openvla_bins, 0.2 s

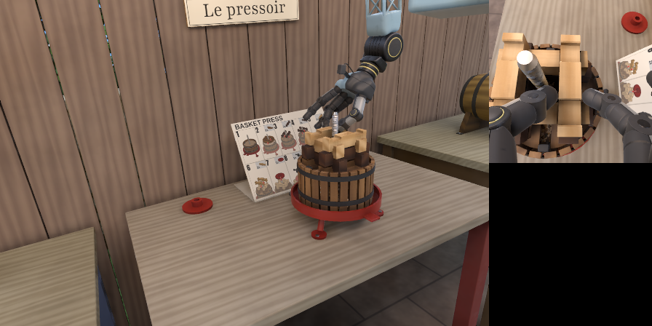R 268 -114 947, -54 84 3, -41 -29 86, 29, tips 0 -28 175, 30 97 175, 0 25 177, -30 99 175. Camera 525, -9 -93 -34

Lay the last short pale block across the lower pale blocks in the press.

128 127 128 128 128 128 66 128 127 128 128 135 123 128 130 128 128 138 121
